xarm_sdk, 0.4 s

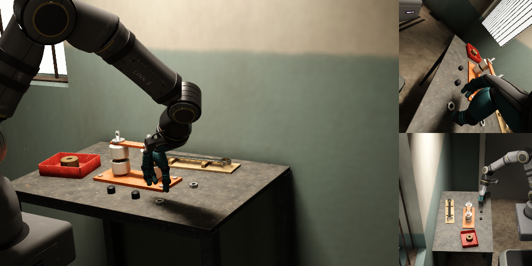R 407 -129 847, 1 0 -100, 43 90 0, 42, tips 13 12 105, 20 66 106, 5 66 105. Base. Camera -609 -860 1319, 82 50 -28, 51 -86 -6
arm.set_servo_cartesian([407.3, -128.7, 847.3, -179.9, 0.5, 154.6])
arm.set_gripper_position(440)
arm.move_thumb(12.5, 12.1, 104.8)
arm.move_index(20.3, 66.4, 105.7)
arm.move_middle(5.5, 66.3, 105.1)
base.move(0.0, 0.0, 0.0)

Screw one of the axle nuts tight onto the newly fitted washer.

arm.set_servo_cartesian([407.5, -127.7, 842.1, -179.7, 0.0, 155.0])
arm.set_gripper_position(443)
arm.move_thumb(12.7, 11.9, 104.8)
arm.move_index(20.3, 66.3, 105.7)
arm.move_middle(5.5, 66.4, 105.1)
